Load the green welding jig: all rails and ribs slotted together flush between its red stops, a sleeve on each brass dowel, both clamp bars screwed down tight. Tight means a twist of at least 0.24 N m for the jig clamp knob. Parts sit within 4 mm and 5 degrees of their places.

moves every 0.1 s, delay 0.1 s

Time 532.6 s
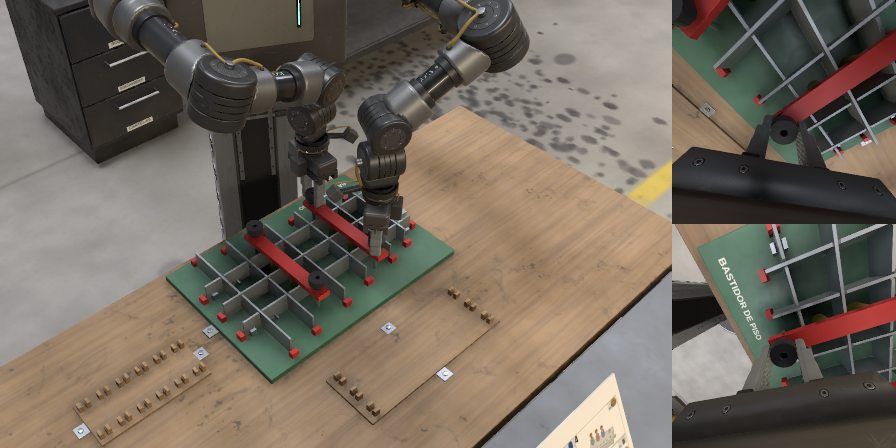C543 R493768553500600500542500409032e459675510 L526768518500600500534500594032e570660536

R500500501500556500500 L500502500500557500500
R500500500500536500500 L500502500500537500500
R500500500500515500500 L500501500500516500500
hold
hold
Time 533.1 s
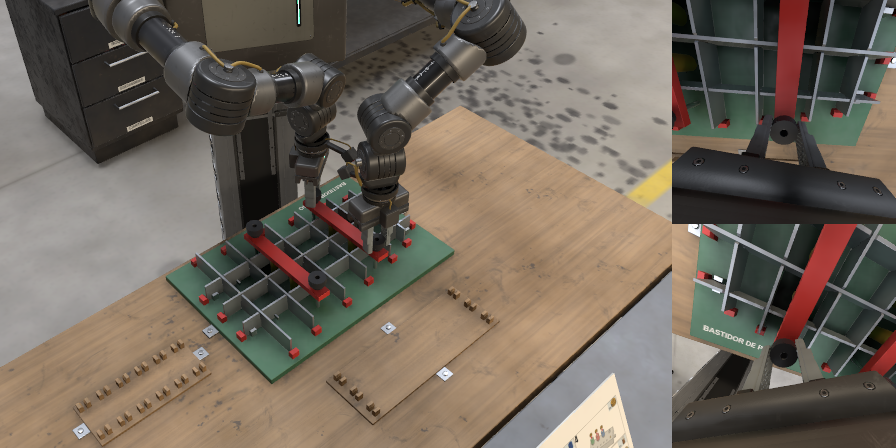C543 R493768553500600500479500402032e458676510 L526768518500600500584500555032e568657535

R500500500500499500511 L500502500500499500511
R500500500500494500500 L500502500500494500500
R500500500500476500500 L500501500500474500500
R500500500500456500500e504490502 L500501500500453500500
R500500500500443500500 L500500500500441500500
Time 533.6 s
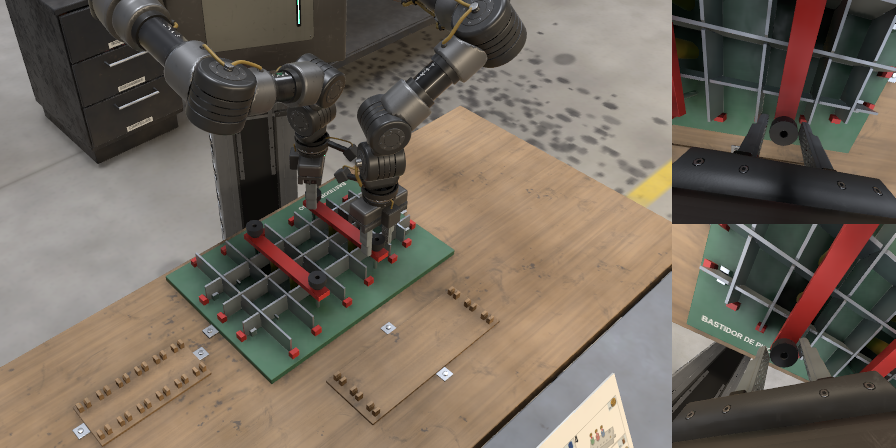C543 R493768553500600500510500401043e459675510 L526768518500600500562500579043e569659536

R500500500500440500500 L500500501500438500500
R500500500500439500500e505487504 L500499500500436500500e508509504
R500500500500438500500 L500499500500436500500
R500500500500439500500e500499500 L499499500500437500500
R500499500500439500500 L500500500500437500500
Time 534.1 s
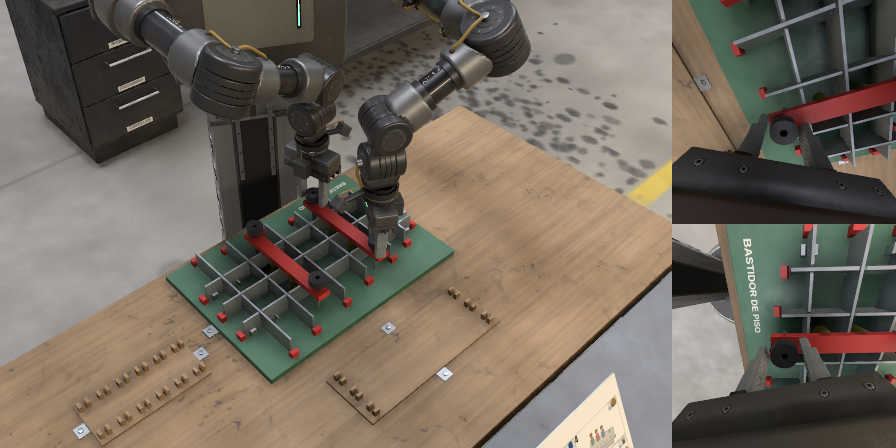C543 R494768553500600500592500460043e461670511 L526768518500600500459500591043e572665537

R500500500500438500500 L500500500500436500500
R500500500500438500500e500502500 L500500500500437500500
R500500501500439500500 L499500501500436500500e502508501
R500500500500439500500 L500500500500437499500
R500500499500439500500e500501500 L500499500500437499500
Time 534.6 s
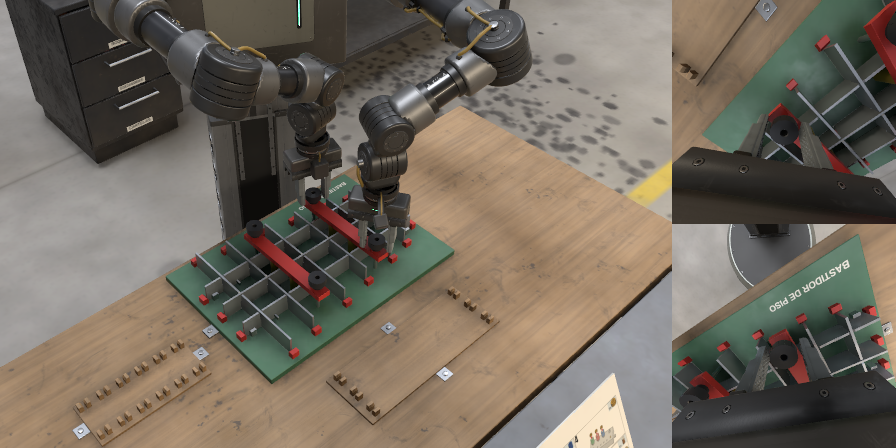C543 R494768553500600500579500561043e461669512 L526768518500600500400500504043e575669539

R500500500500438500500e497506498 L500500500500436500500
R499500500500439500500 L500500500500436500500
R500500500500439500500e500499500 L499499499500436500500
R500501500500439500500e500503500 L500501501500437500500e500501500
R500499500500438500500 L500500500500436500500
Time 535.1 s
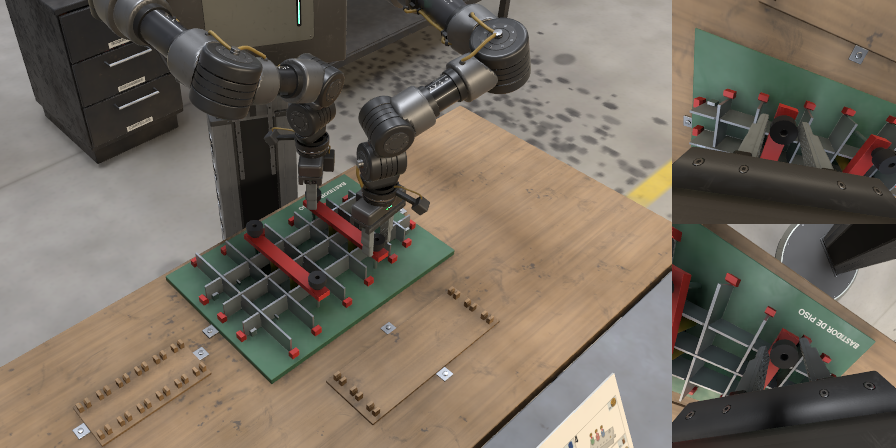C543 R494768553500600500485500599043e461670511 L526768518500600500452500412043e576674540

R500499500500438500500e501498500 L500499500500437500500e501501501
R500500501500439501500e500503501 L499500500500437500500e498498498
R500500501500438501500 L500499500500436500500e499496499
R500500500500439500500e500498500 L500499500500437500500
R499500499500438500500e498501498 L500499501500436500500e500498500
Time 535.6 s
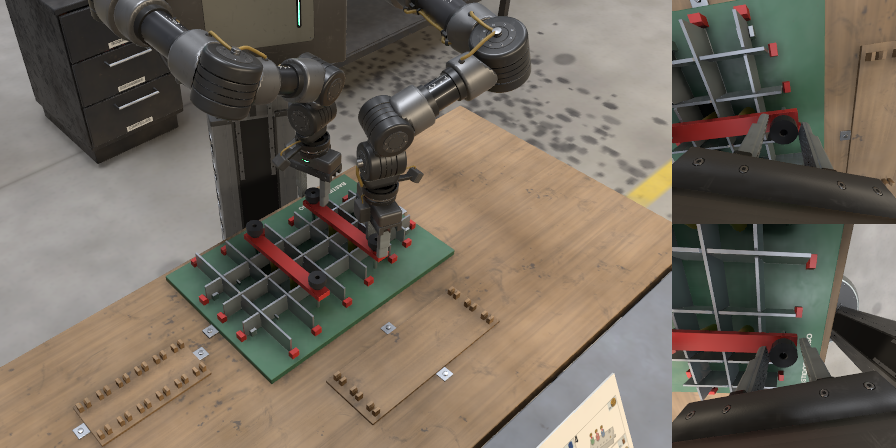C543 R494768553500600499406500534043e461669512 L526768518500600500556500417043e576673540

R500500500501443500460 L500500501501440500460e499496499
R500500500500463500460 L500500500500462500460
R500499500500490500460 L499500500500489500460
R500500501500522500465 L500501501500522500464
R499500501500546500500 L500500501500546500500
